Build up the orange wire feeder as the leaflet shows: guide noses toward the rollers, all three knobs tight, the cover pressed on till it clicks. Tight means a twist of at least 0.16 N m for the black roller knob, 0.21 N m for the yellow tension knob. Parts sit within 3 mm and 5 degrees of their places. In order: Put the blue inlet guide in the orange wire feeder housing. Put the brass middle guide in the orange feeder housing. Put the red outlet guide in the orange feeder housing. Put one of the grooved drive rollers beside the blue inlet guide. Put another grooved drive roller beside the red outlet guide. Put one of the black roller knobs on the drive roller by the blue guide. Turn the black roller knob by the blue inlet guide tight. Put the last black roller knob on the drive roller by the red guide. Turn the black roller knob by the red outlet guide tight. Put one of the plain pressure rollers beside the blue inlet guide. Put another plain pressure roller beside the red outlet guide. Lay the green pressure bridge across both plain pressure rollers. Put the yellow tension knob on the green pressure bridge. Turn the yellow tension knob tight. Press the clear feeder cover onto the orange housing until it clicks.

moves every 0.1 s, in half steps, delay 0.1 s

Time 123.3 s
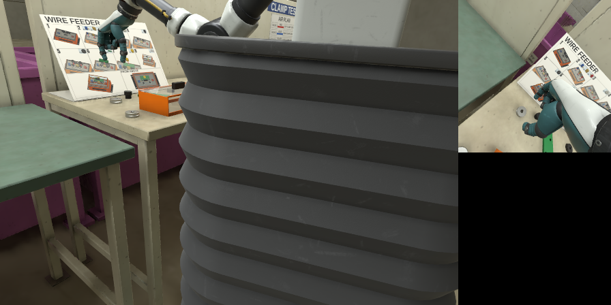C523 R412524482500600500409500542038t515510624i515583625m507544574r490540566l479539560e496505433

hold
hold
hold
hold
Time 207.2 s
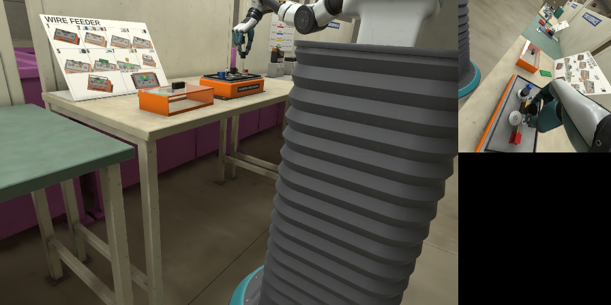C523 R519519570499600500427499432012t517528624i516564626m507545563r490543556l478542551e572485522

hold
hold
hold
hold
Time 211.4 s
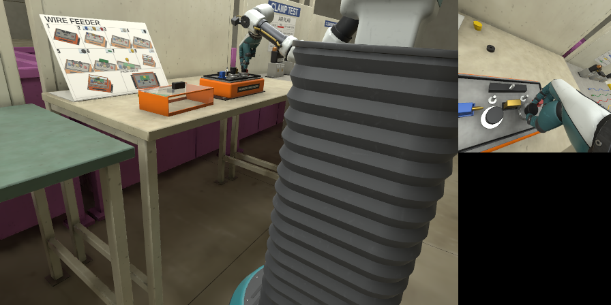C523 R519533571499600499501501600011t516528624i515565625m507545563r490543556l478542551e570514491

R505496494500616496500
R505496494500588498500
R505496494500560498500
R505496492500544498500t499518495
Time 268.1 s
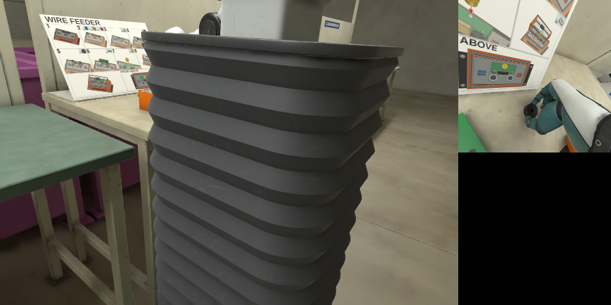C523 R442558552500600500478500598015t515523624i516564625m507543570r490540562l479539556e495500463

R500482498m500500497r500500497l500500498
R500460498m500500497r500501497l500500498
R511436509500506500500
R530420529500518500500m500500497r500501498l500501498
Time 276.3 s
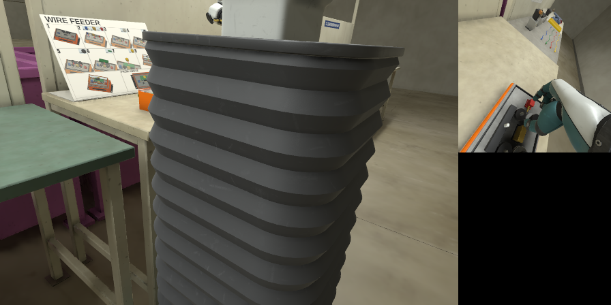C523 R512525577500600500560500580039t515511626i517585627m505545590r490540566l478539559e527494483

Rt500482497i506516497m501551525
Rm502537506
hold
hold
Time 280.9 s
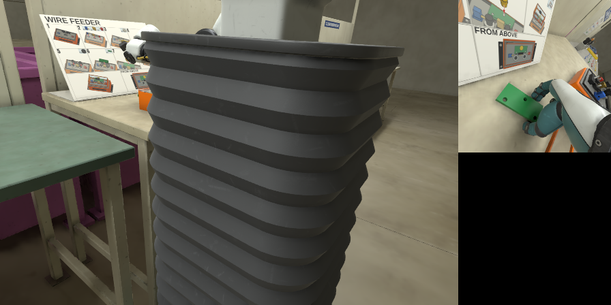C523 R438559521500600500518500598054t515512625i523582626m506580625r490540566l479539560e492512440

Rt500504500i500495500m500495500
Rt500504500i500495500m500495500
Rt500504500i500494500m500495500
Rt500504500i500494500m500499500
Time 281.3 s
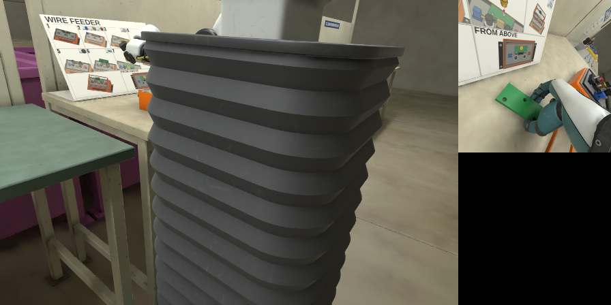C523 R438559521500600500518500598044t515516625i523576626m506575626r490540566l479539560e492512440

Rt500501500i500499500m500499500
Rt500512498i500495499m500494498r500500498l500500499
Rt501523495i499490498m500489497r500500497l501500497
Rt502530492i499486496m500486495r500500497
Rr500500497l501501497
Rt503529492i498484496m499484495r500500497
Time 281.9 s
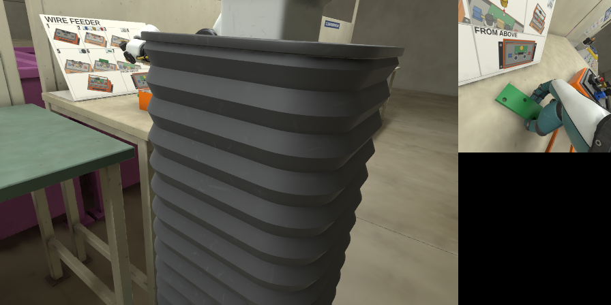C523 R438559521500600500518500598041t515518624i524574625m506574625r490540563l479539556e492512440

Ri498484497r500500497l500500498
R500484498498500500500r500500497l500500498
R500462498
R507440511500494500500t502530492r500501497l500501498
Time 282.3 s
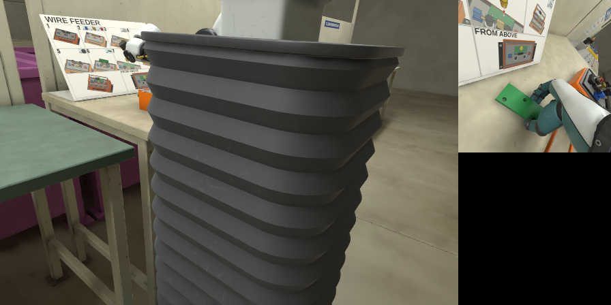C523 R438556521500600499518501598041t516518624i523574626m506573625r491540559l479540554e491512441

R520428530500484502500
R531430555500476500500
R542444572500470500500r499501499l500501499
R545456582500466500500
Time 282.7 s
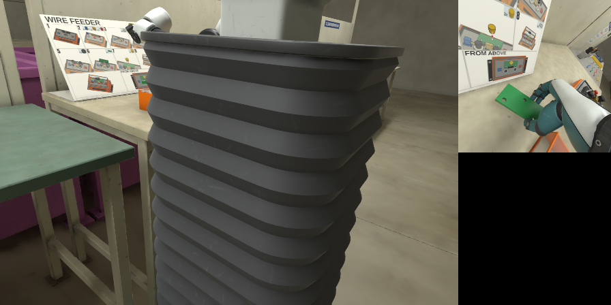C523 R443543531500600499502501600041t516518625i523574626m506573625r490541557l479541552e496511449

R545464582500466500500
R547464582502464500500r500501499l500501499
R551466579502464502500
R558466573502464502500
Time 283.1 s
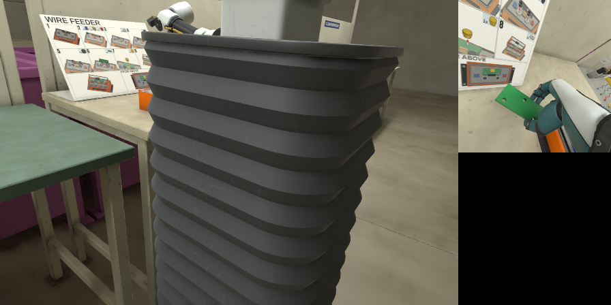C523 R453537549500600499476501597041t516518625i523574626m506573625r490542556l478542551e506508463

R565466566500466500500
R575466559500466500500
R584468549500466502500
R593470540502468502500
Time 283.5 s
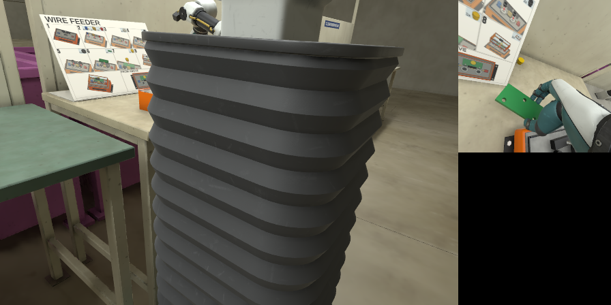C523 R468531562501600499453501588041t516518625i523574626m506573625r490542556l478542551e520503475

R595468534502468502500
R596470528500468500500
R596470530500468500500
R594472530500470500500
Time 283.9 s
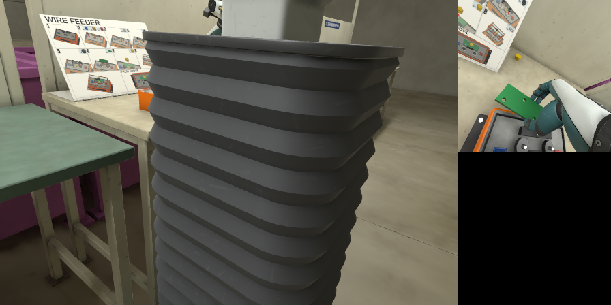C523 R491525571501600500432500573041t516518625i523574626m506573625r490542556l478542551e540496482

R592472528500472502500
R576476523500476502500
R559484517500482500500
R535492509498488500500
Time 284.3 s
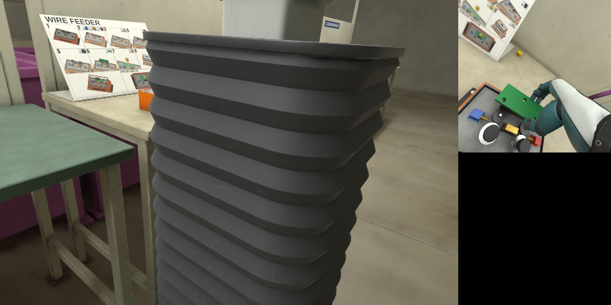C523 R505522576500600500421500561041t516518625i523574626m506573625r490542556l478542551e550487487

hold
hold
Rt501530492m500486496r500501500
hold
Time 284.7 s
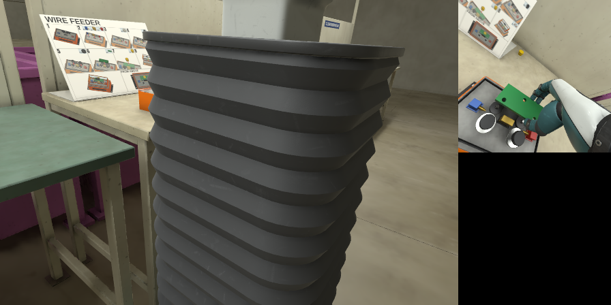C523 R506522576500600499420501560041t515518625i523574626m506573625r490543556l478542551e550485488

hold
R502504496498496502500
R500516496495494506500
R498524496494494505500
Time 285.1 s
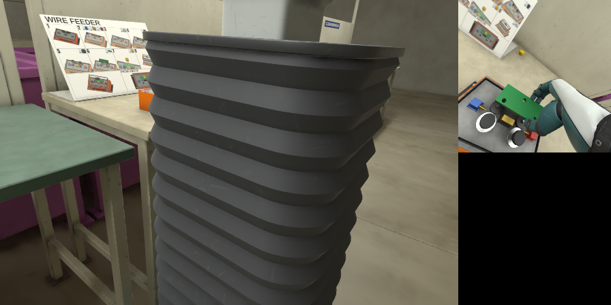C523 R506525576498600497419500558041t514518624i523574626m506574625r490543556l478542551e549485488

R498526496496496504500
R500522496
R502514496
hold
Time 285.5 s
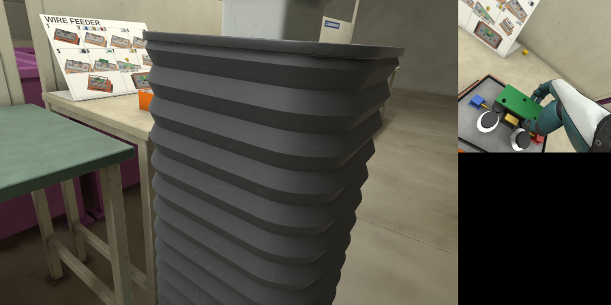C523 R506530576497600495418500557041t514518624i523574626m506574625r490543556l478542551e547485488

R501498494
hold
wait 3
R500496496500502500500
R501500494
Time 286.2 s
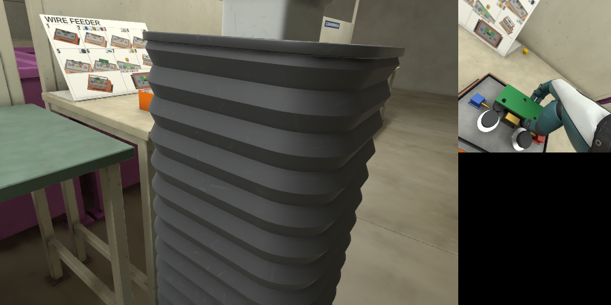C523 R506530576497600495418500558041t514518624i523574626m506574625r490543556l478542551e547486488

R501504494502502500500
R500506496
R500506496
R500506496t503530492
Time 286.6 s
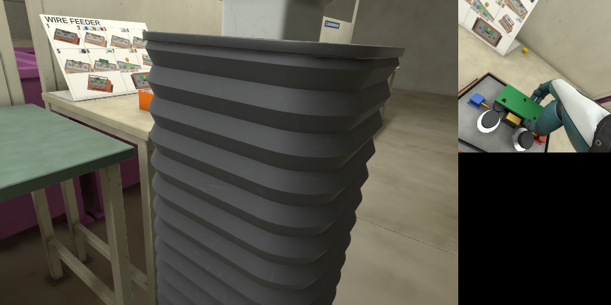C523 R506532576497600496419500558041t514518624i523574626m506574625r490543556l478542551e547487487

R500506496
R500506496
R501506494
R501508494
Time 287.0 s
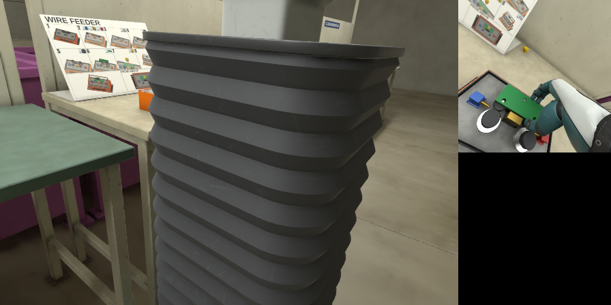C523 R506535576497600496419500558041t515518624i523574626m506573625r490543556l478542551e546487487

R500508496
R500504496
hold
R500494496
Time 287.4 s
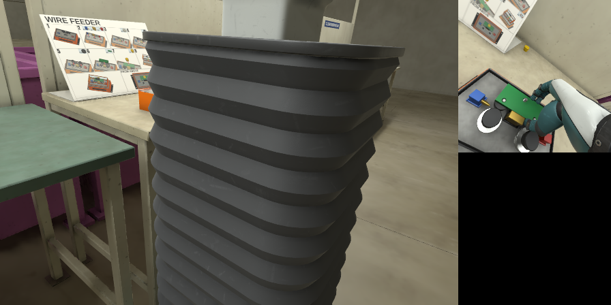C523 R506536576497600496419500558041t515518625i523574626m506573625r490543556l478542551e546487487

hold
hold
hold
hold
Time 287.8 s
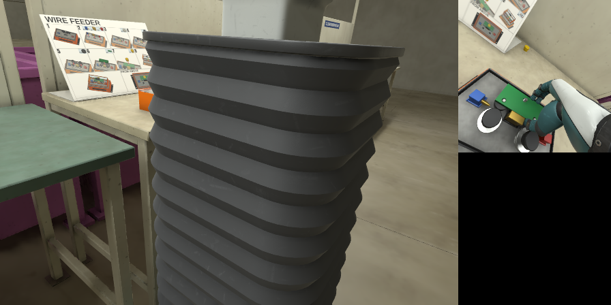C523 R506536576497600496419500558041t515517625i523574626m506573625r490543556l478542551e546488487

hold
Rt501517497i499491498m500492498
Rt500502500i500499500m500499500
Rt500498500i500502500m500502500
R503496494t500497500i500504500m500504500
Rt500492500i500509500m500509500r500499502l500499501
Rt500493499i500507500m500507500r500497503l501498503
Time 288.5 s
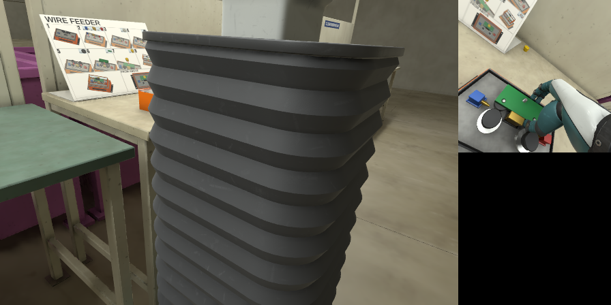C523 R506536576497600496419500558049t516515625i523579626m506578625r490543557l478542551e546487487

Rt499493499r500499503l501498506
Rr500499506l500499504
hold
Rt498494500r500499505l500500502
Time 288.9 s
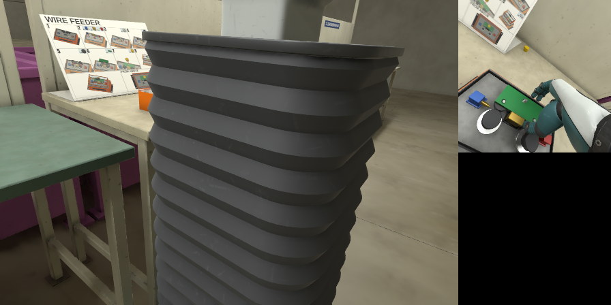C523 R505536576497600496419500558055t516513624i523583626m506582625r490541563l478540556e546487487

R505488494i500499500r500500502
R505466494t497493500r500500502
R504446496500500500500l500500501
R502438496t497496499
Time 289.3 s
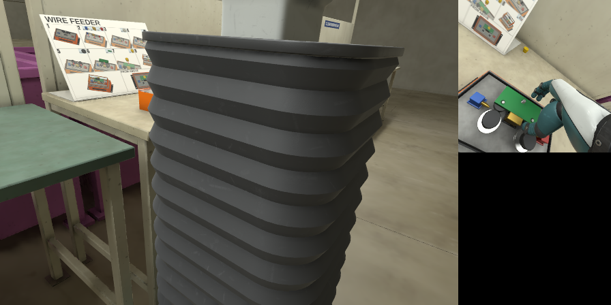C523 R506531576497600496419500558059t515509624i523582626m506582625r490540566l478540558e548486488

R500450496t498498500l501500501
R498472496t501503500
Rt502505501
Rt501504500l500499501
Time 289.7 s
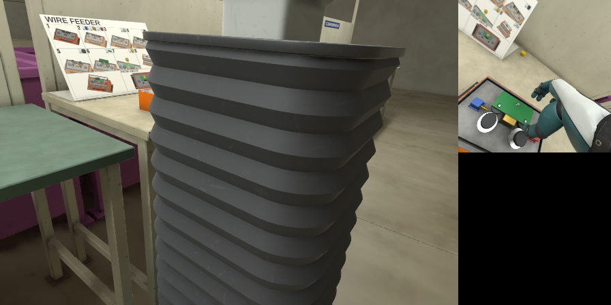C523 R506525576497600496419500558058t514509624i523582626m506582625r490540566l479540559e548485488

hold
Rt500501500
hold
Ri500501500m500499500
Rt500495501i498507501m499491497
Rt500487501i496515501m499474483
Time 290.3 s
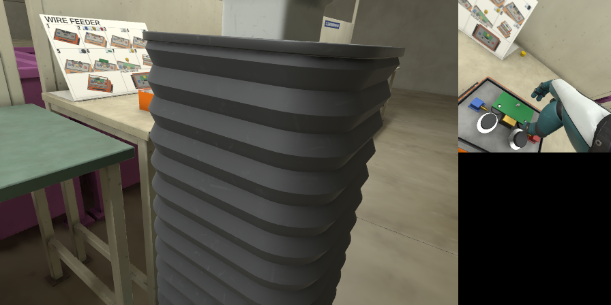C523 R506525576497600496419500558057t515510625i523585626m506579625r490540566l479539560e548485488

Rt500481499i494519498m500467464
Rt501483498i494515497m501474456
hold
Rt500495499
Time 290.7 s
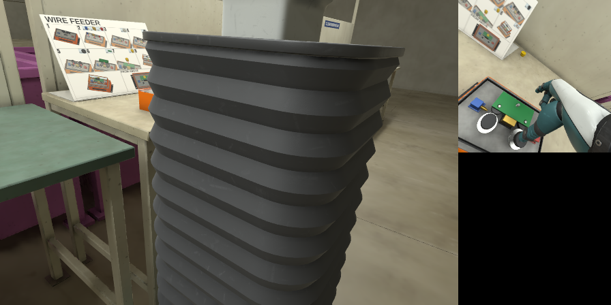C523 R506525576497600496419500558071t515489623i516606624m506544577r490540566l479539560e548485488

Rm500500496
hold
Rm500500499
Rt500504501i499495501
R503490484500504500500t500514502i499483502
R507482468502510500500t500514501i500484501
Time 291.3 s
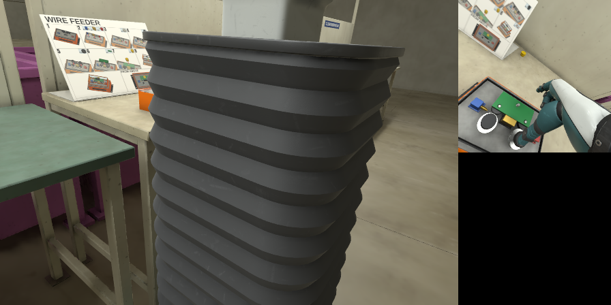C523 R506525576497600496419500559068t515490623i515602625m506544574r490540566l479539560e550485488

R510478459502514498500t500511500i500487500
R508478459502512498500i500489500
R503484470500508500500i500494500
Rt500503498i500495500
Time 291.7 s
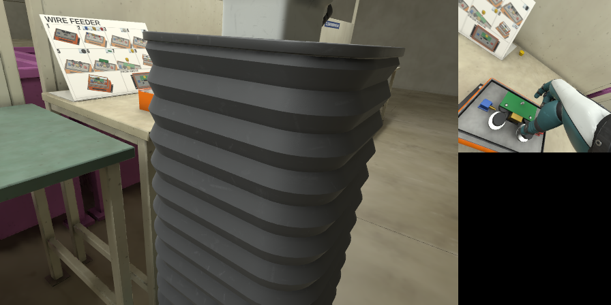C523 R507521569498600498424500565044t515504625i515583625m506544574r490540566l479539560e564484484

R498496496t500511500i500497500
Rt500506501i500493500m500500499r500500499l500500499
Rt500501500i500499500m500500501r499500500l501500500
Rt500503500m500500501r499500500
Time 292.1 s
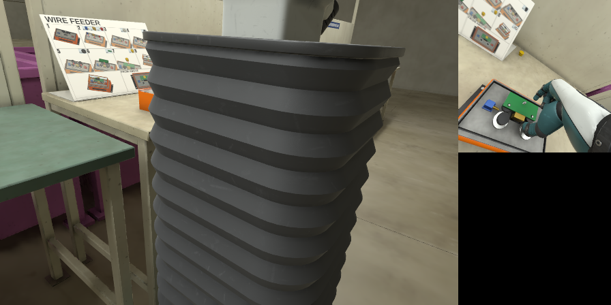C523 R507521568497600497425500566034t515511625i515577625m506543574r490540566l479539559e565484484

Rt500503500 B499498502
R500496496t500501500i500499500 B499494506
Rt500510499i501488499m500500498r501500498l500501498 B498490510
Rt500502500i500501500m500500499r501500500l500501500 B497486513
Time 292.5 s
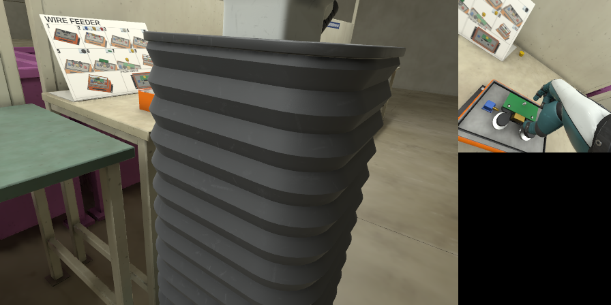C523 R506521569498600497424500565029t515515624i515575625m506543574r490540565l479539559e565484486

Ri500504500l500500501 B495482516
Rm500500501r500500501 B495479520
B494476524
B494472526
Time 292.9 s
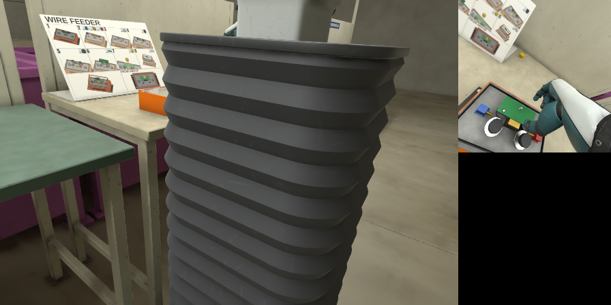C523 R503521574497600497421500561030t515515625i515578625m506543574r490540566l479539560e565484495

B493469529
B493466532
B492464535
B492462536
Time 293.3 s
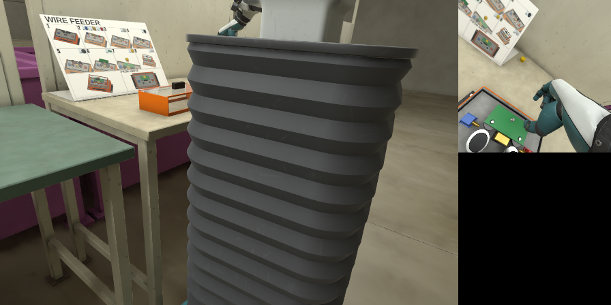C523 R496521581498600497415500553031t515515625i515579625m506543574r490540566l479539560e565484509

B491460538
B491459539
B491457541
B491456542
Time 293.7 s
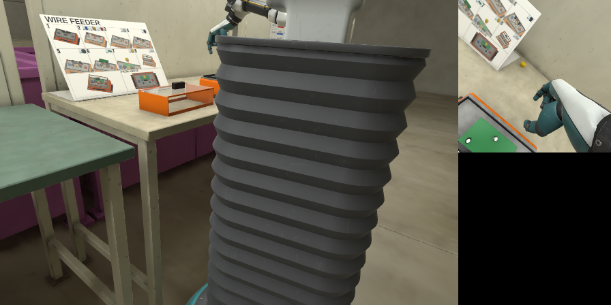C523 R486521590498600497410500543031t515515625i515579625m506543574r490540566l479539560e563484527

B491456541
B491456541
B491456542
B491457541
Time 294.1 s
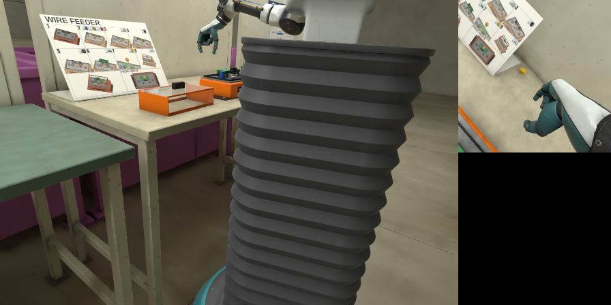C523 R473521598499600496405500531031t515515625i515579625m506543574r490540566l479539560e558484545

B491458539
B491459539
B491462537
B492463536
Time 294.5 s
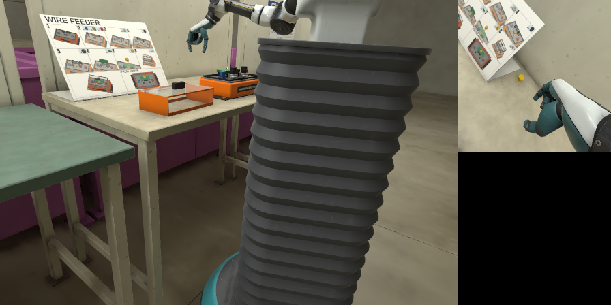C523 R461521604499600496402500520031t515515625i515579625m506543574r490540566l479539560e552484561

B492465533
B493468530
B493470529
B494474525
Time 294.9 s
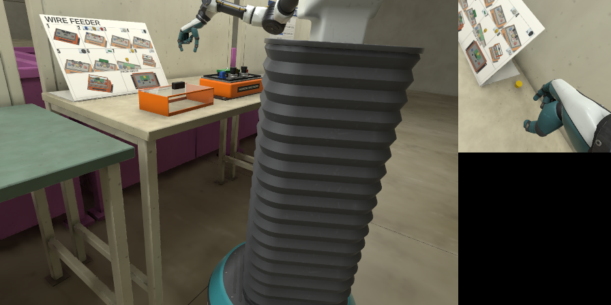C523 R451521608500600496401500510031t515515625i515579625m506543574r490540566l479539560e545484574

B495477522
B496480518
B496484515
B497488511
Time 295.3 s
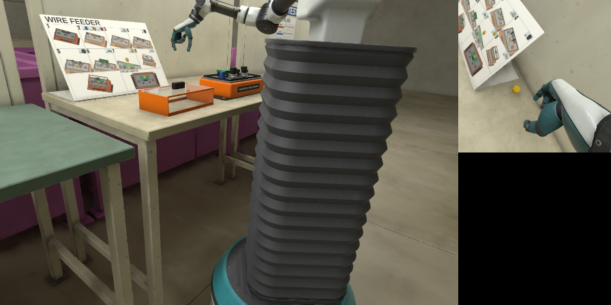C523 R444521610500600496400500504031t515515625i515579625m506543574r490540566l479539560e541484581

B498492508
hold
hold
R499498494
